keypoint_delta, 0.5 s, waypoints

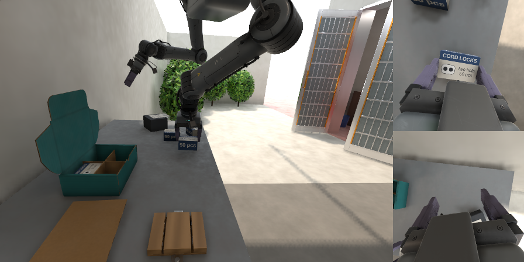R -361 87 1000, -49 85 -20, -37 0 93, 94. L -23 290 758, 0 95 31, 100 0 1, 83. Base. Camera 362, 1 32 95, 100 -5 0

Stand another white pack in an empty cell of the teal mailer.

R500500500 L474404483468499526488501466
